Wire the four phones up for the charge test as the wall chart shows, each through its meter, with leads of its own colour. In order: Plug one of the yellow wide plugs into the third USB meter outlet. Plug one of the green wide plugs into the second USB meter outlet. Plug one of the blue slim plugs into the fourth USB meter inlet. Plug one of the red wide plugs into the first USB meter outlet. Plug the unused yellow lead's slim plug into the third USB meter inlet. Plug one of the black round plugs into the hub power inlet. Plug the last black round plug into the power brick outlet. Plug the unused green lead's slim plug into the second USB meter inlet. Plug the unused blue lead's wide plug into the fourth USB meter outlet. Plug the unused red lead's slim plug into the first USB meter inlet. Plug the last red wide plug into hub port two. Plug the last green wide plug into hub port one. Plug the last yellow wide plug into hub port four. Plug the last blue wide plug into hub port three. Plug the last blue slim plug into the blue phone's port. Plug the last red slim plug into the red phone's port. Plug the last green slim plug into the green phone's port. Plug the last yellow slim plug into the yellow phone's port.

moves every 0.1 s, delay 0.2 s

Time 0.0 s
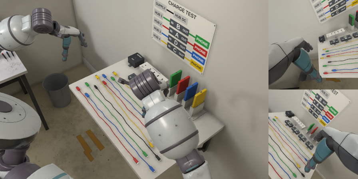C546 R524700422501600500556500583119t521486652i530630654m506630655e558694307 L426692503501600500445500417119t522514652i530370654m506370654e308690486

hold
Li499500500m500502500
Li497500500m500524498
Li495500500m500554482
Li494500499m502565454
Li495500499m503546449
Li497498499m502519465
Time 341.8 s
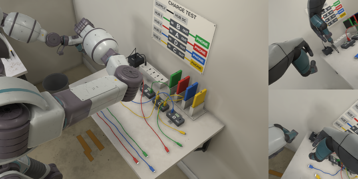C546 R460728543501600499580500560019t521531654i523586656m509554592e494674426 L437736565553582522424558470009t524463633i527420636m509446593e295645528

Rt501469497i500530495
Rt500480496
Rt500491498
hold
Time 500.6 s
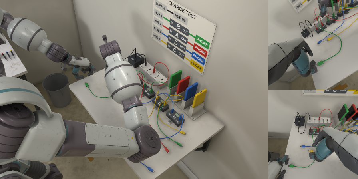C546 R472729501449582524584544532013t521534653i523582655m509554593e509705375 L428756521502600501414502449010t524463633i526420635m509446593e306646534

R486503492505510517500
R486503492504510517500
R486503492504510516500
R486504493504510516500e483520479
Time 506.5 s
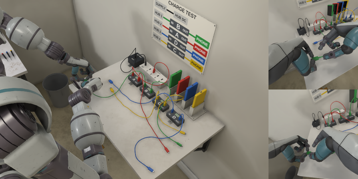C546 R436751504457555571587505549014t521534653i523582655m509554593e468741343 L429759518517594471414500450001t524458633i527427635m509444579e302644532

hold
hold
hold
R497509502506504502500
R493517505512507505500
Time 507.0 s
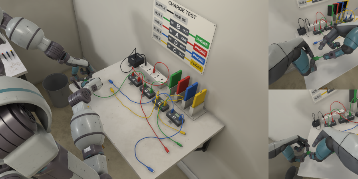C546 R436751504457555571587505549014t521534653i523582655m509554593e468741343 L429759518517594471414500450002t524458633i527427635m509444579e302644532

R488522507511507505500e452517490
R490514510507505503500e465511500
R493509511
R495507509
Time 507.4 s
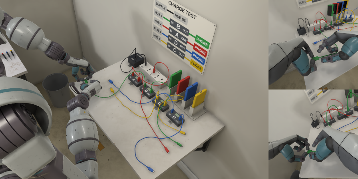C546 R434756506459545579590504544014t521534653i523582655m509554593e456745340 L429759518517594471414500450002t524458633i527427635m509444579e303644532

R498503505501500500500
hold
hold
Rm500500499
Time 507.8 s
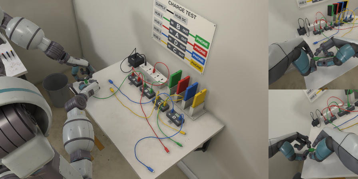C546 R432759510460542581591504542014t521534653i523582655m509554593e450747342 L429759518517594471414500450002t524458633i527427635m509444579e302644532

hold
hold
R499501501499502501500t500503500i500497500
R499502500499503502500t500504500i501495500
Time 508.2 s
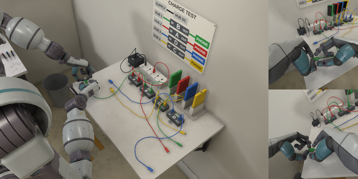C546 R432758510460542582591504542014t521534653i523582655m509554593e449747342 L429759518517594471414500450002t524458633i527427635m509444579e302644532

Rt500504500
Rt500504500i501495500
R501499500500501500500t500503500i500495500
Rt500503500i500495500
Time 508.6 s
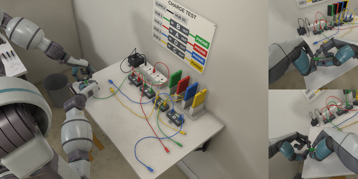C546 R431759510461542582591506540008t522538653i524578655m509554592e447748342 L428759518517594471414500450002t524458633i527427635m509444579e302644532

R500500500t499504500i500495500
Rt500501500i500501500
Rt500507498i501492497m500500499
Rt501514496i502484495m500500496
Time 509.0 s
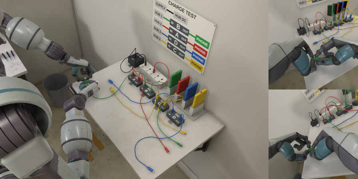C546 R432759510462542582592506539003t521540653i524574655m509554592e446748342 L429759518517594471414500450002t524458633i527428635m509444579e302644532

Rt502519494i504479493
Rm500500496
Rm500500496
Rm500500496
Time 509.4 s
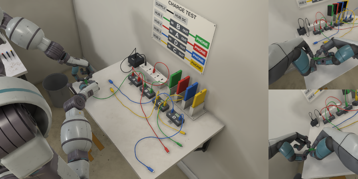C546 R432759510462542583592506539001t521542653i524572655m509554589e446748342 L429759518517594471414500450002t524458633i527428635m509444579e302644532

Rm500500496
hold
R499500501m500500496
R499499501
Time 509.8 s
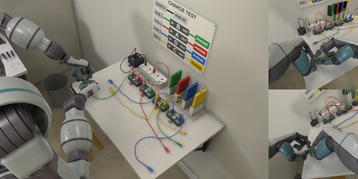C546 R432759510462542583592506539001t521542653i525572655m509554584e446748342 L429759518517594471414500450002t524458633i527428635m509444579e302644532

hold
Rm500501498
hold
hold
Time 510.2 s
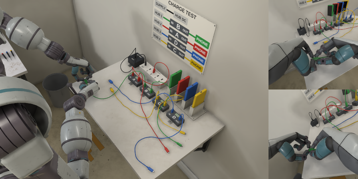C546 R432759510462542583592506539001t521542653i525572655m509554580e446748342 L428759518517594471414500450002t524458633i527428635m509444579e302644532

Rt505517495m500501499
Rt507517495
Rt507517495
hold
hold
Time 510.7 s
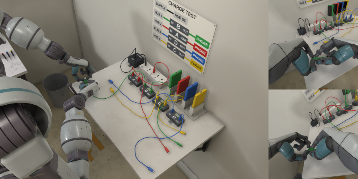C546 R432759510462542583592506539002t523542653i525572655m509556578e446748342 L428759518517594471414500450002t524458633i527428635m509444579e302644532

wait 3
Lt501492497i502508496
hold
hold
Lt500496498i500504498
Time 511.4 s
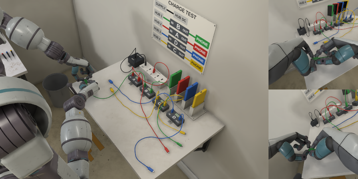C546 R432759510462542583592506539002t524542653i525572655m509556578e446748342 L428759518517594471414500450002t524458633i527428635m509444579e302644532

Lt500500499i499500500
Lt500501500i499499500
hold
Lt500501500i500498500
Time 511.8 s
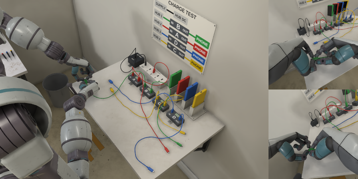C546 R432759510462542583592506539002t525542653i525572655m509556578e446748342 L428759518517594471414500450002t524458632i527428635m509444579e302644532

L500500500t500502500i500498500
Lt500506501i499495500m500500501
Lt501509501i499493500m500501506
Lt501509501m500502509
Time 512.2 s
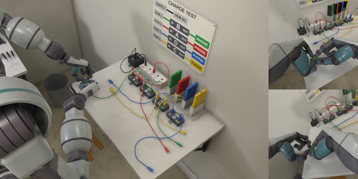C546 R431759510462542582592506539002t526542653i526572655m509556578e446748342 L429759518517594471414500450004t524459632i527426635m509444579e302644532

Lt501508501m500502509
Lt501506502m500500507
hold
L500500500m500499503
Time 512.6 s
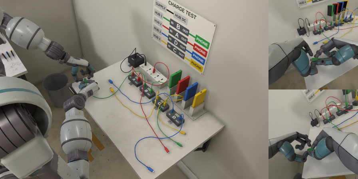C546 R431759510462542582592506539002t525541654i526571655m509556578e446748342 L429759518517594471414500450015t524468632i526419635m509446588e302644532

L500499500t501501501
L498495503498500499500t501500501
L494487509495500497500t500499500
L492482513493500496500t500499500
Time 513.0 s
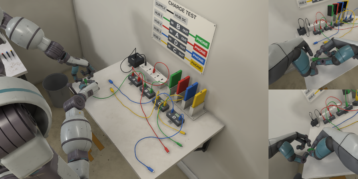C546 R431759510462542582592506539002t525541654i526571655m509556578e446748342 L429758518517594471414500450017t524469633i526419635m509445593e302644532

L492485513494500496500t499497499
L494491512495500497500
L494494511496500498500t500498500
L494494511496500498500
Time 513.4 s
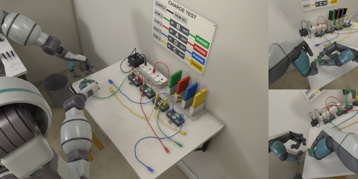C546 R431759510462542583592506539003t526541654i526571655m509556578e446748342 L426753522521591464413500450015t524468633i526419635m509445593e297640530

L494494511496500498500
L495494510496500498500
hold
L499499502499500499500
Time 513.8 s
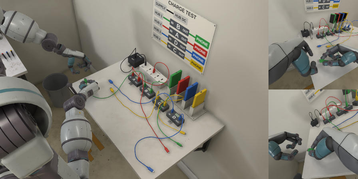C546 R431759510462542583592506539003t526541654i526571655m509556578e446748342 L424749527524588458413500450013t524466633i526419635m509445593e294638528

hold
hold
hold
R508482498495499497500
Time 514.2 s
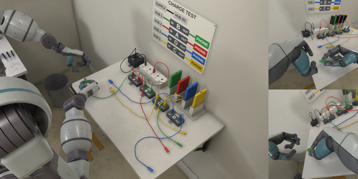C546 R431759510462542583592506539003t526541654i526571655m509556578e446748342 L423749528525587457414500450013t524466633i526419635m509445593e294638528

R516464496489497493500e545487516
R522450496485496491500e558481525
R523450495483496490500e555478531
R523449495483496490500e549477536
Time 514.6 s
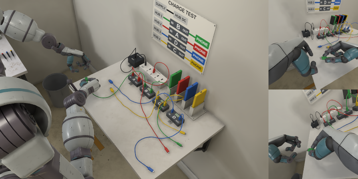C546 R434752509463549579592504540003t526541654i526571655m509556578e454746345 L423749528526587457414501450013t524466633i526419635m509445593e294638528

R523450496482496490500e546474540
R527459501482495490500e543471543
R534467508482495489500e541468544
R541480515482496489500e537466543
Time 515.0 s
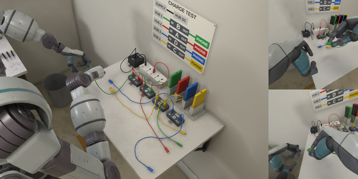C546 R446731506469572562590501544003t526541654i526571655m509556578e477734362 L423749528525587457413500450013t524466633i526419635m509445593e294638528

R546488520483496490500e534465541
R549495523483496490500e531464538
R550497524483496490500e527463537
R550496525483497490500e523461537
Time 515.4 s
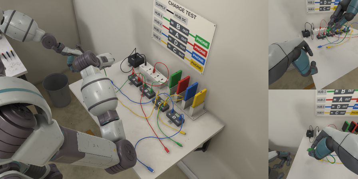C546 R461724511476587544588499548003t526541654i526571655m509556578e488724375 L423749528525587457414500450013t524466633i526419635m509445593e294638528

R550497525484497490500e520461535
R549499525484497489500e516462535
R549499525484497489500e513462535 L500498501501500500500
R548499525484496490500e510461535 L500489507506500497500
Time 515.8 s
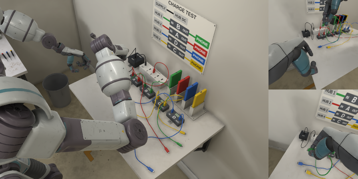C546 R482724520487597521585500553003t526541654i526571655m509556578e498709389 L423749528525587457414500450013t524466633i526419635m509445593e294638528

R547499524485496490500e506462534 L499480513511500495500
R540499520488497491500e502468529 L499479515512499494500
R531499516490498492500 L500484514511499495500
R526501513492498494500 L502488512510500496500
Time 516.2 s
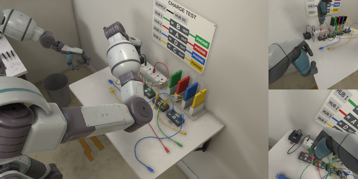C546 R505724530502600495582501557003t526541654i526571655m509556578e502690407 L423744532529589466414509450013t524466633i526419635m509445593e289636525

R524501513493498494500 L503488513509500496500
R522502511493498495500 L504491513508500496500
R519502510494498495500e499480516 L505494512508499496500
R517502510494499495500e501475515 L505495511508499497500
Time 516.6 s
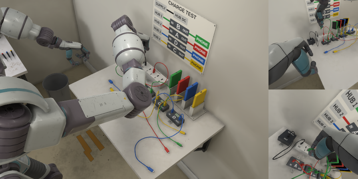C546 R515723534510598484581502559003t526541654i526571655m509556578e501683413 L424739537534591477415520451013t524466633i526419635m509445593e287635524

R518502510494499495500e500473516 L506494511508499496500
R515505509494498496500e497477516 L506494512508500496500
R512510506494498496500e495483514 L507497512508500497500
R507515505494498496500e492488513 L508499512508500497500
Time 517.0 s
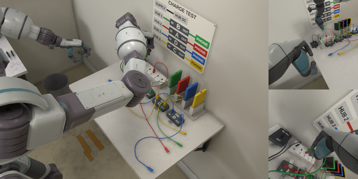C546 R523724538516595475580502560003t526541654i526571655m509556578e500674420 L426737542538591487416529453013t524466633i526419635m509445593e287636523

R505516504494499496500e490490514 L509499512508500497500
R505516504494499496500e488491514 L508499512507500496500
R503522503493498495500e483496516 L511500515509499496500
R502532503492498494500 L516500521513499494500
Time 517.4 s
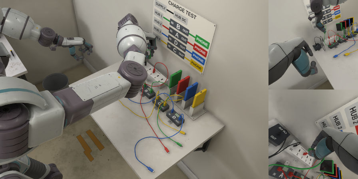C546 R527729540522591466579504562003t526541654i526571655m509556578e497668426 L429736547542591497418537457013t524466633i526419635m509445593e289637525

R499538502493498495500 L521501526516499493500
R499533501 L521502525516500493500e525503514
R500520500499499499500 L516501519512500494500e517506509
R500508499 L508500509507500496500
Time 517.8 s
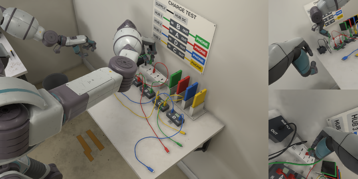C546 R528742540529585457577505563003t526541654i526571655m509556578e486670434 L437736557550585515422552465013t524466633i526419635m509445593e300635532

R499501500
hold
hold
hold
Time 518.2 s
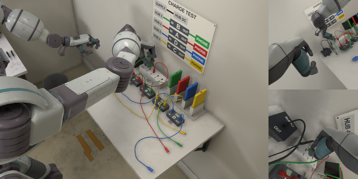C546 R528746540530585457577505563003t526541654i526571655m509556578e484671435 L440735561554581522424558470013t524466633i526419635m509445593e302636533

hold
hold
hold
R500501500
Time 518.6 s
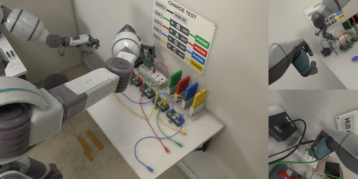C546 R528746540530585457577505563003t526541654i526571655m509556578e484671435 L440736561554581522424558470013t524466633i526419635m509445593e303636533

R501503501499500501500
R501505502
R501504501
R500503500
